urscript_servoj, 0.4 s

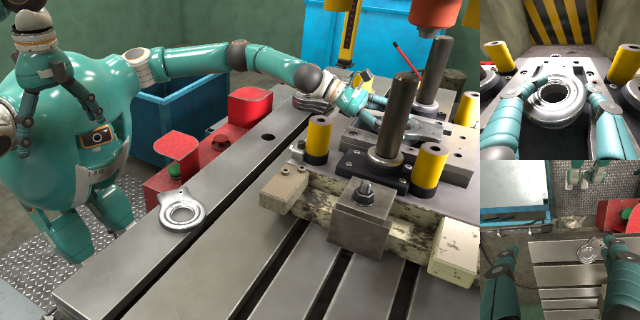R joints 5 139 57 96 -40 105 138, 370 -236 227, 0 0 -100, 0 100 0, 126, tips 0 -75 146, 12 74 147, -12 74 147. L joints 115 58 -77 64 -141 41 -32, 861 268 155, 96 7 -28, 5 -100 -8, 77, tips 0 48 153, 12 -27 151, -12 -65 149. Torso joints 392. Camera 939 -563 551, -43 71 -56, 85 52 1
servoj([0.0951, 2.4317, 1.0002, 1.6832, -0.7041, 1.8265, 2.4124]) # right
rq_move(0) # right
set_thumb([0.000, -0.075, 0.146]) # right
set_index([0.012, 0.074, 0.147]) # right
set_middle([-0.012, 0.074, 0.147]) # right
servoj([2.0033, 1.0151, -1.3357, 1.1104, -2.4574, 0.7109, -0.5668]) # left
rq_move(98) # left
set_thumb([0.000, 0.048, 0.153]) # left
set_index([0.012, -0.027, 0.151]) # left
set_middle([-0.012, -0.065, 0.149]) # left
set_torso([0.392])

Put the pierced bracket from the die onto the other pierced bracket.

servoj([0.0952, 2.4329, 1.0005, 1.6832, -0.7035, 1.8262, 2.4131]) # right
servoj([2.0038, 1.0185, -1.3352, 1.1129, -2.4564, 0.7123, -0.5682]) # left
rq_move(153) # left
set_thumb([0.000, 0.020, 0.152]) # left
set_index([0.012, -0.005, 0.145]) # left
set_middle([-0.012, -0.040, 0.153]) # left
